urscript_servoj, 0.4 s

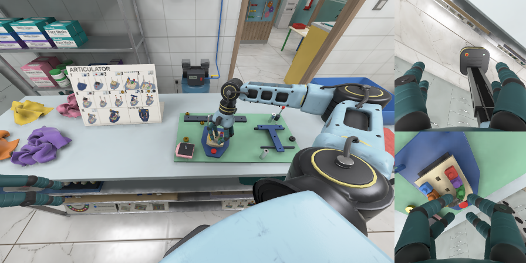R joints 75 83 -86 113 -82 79 12, 381 -328 85, -11 22 -97, -96 -27 4, 22, tips 19 -19 131, 19 19 131, -19 18 131, -19 -18 130. L joints 125 65 -100 128 -66 98 -27, 350 216 275, 0 0 -100, 0 -100 0, 112, tips 19 66 131, 19 -66 131, -19 -66 131, -19 66 131. Torso joints 738. Base. Head -33 50. Camera 117 -43 574, 54 -35 -76, -55 -84 0
servoj([1.3041, 1.4484, -1.4986, 1.9730, -1.4240, 1.3875, 0.2151]) # right
rq_move(206) # right
set_thumb([0.019, -0.019, 0.131]) # right
set_index([0.019, 0.019, 0.131]) # right
set_middle([-0.019, 0.018, 0.131]) # right
set_ring([-0.019, -0.018, 0.130]) # right
servoj([2.1746, 1.1332, -1.7507, 2.2286, -1.1436, 1.7074, -0.4678]) # left
rq_move(0) # left
set_thumb([0.019, 0.066, 0.131]) # left
set_index([0.019, -0.066, 0.131]) # left
set_middle([-0.019, -0.066, 0.131]) # left
set_ring([-0.019, 0.066, 0.131]) # left
set_torso([0.738])
set_base([0.000, 0.000, 0.0000])
set_head([-0.5803, 0.8677])

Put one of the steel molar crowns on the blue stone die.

servoj([1.3148, 1.4519, -1.4852, 1.9775, -1.4131, 1.4093, 0.2192]) # right
set_middle([-0.019, 0.019, 0.131]) # right
set_ring([-0.019, -0.019, 0.131]) # right
set_base([0.000, 0.000, 0.0002])
